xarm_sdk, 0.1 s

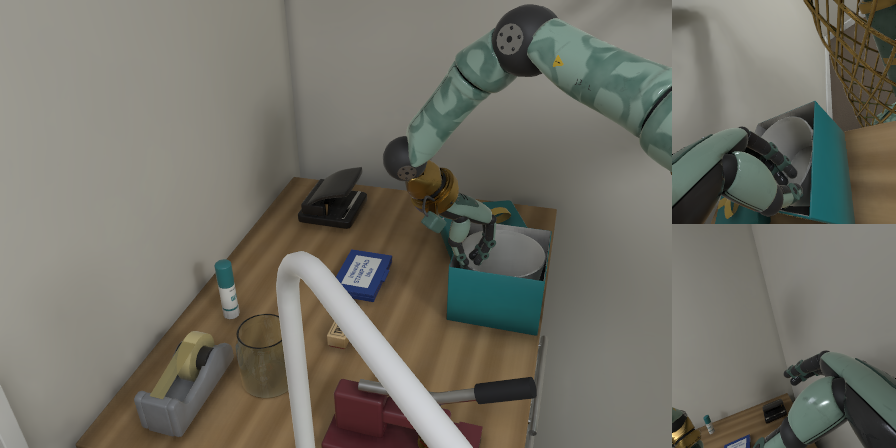R 390 -109 1246, -3 89 -46, 99 10 13, 81, tips 13 -10 103, 18 89 104, 3 90 105. L 387 217 925, 0 0 -100, 7 100 0, 6, tips 13 -31 103, 18 -49 104, 3 -50 104. Camera -242 699 1484, 77 -34 -53, -43 -90 -5
right.set_servo_cartesian([389.6, -109.3, 1245.6, 163.8, -61.1, 110.2])
right.set_gripper_position(850)
right.move_thumb(12.6, -10.3, 103.3)
right.move_index(17.8, 89.0, 104.3)
right.move_middle(3.4, 89.6, 105.3)
left.set_servo_cartesian([386.9, 216.7, 924.6, 180.0, 0.0, 175.9])
left.set_gripper_position(64)
left.move_thumb(12.8, -31.0, 103.5)
left.move_index(17.8, -49.0, 104.4)
left.move_middle(3.2, -50.2, 104.4)

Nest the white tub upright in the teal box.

right.set_servo_cartesian([389.4, -109.9, 1245.7, 163.7, -61.1, 110.3])
left.set_servo_cartesian([386.3, 222.2, 953.1, 179.5, 1.1, 179.3])
left.set_gripper_position(388)
left.move_thumb(12.8, -10.7, 104.5)
left.move_index(17.8, -67.3, 105.4)
left.move_middle(3.2, -67.5, 105.4)
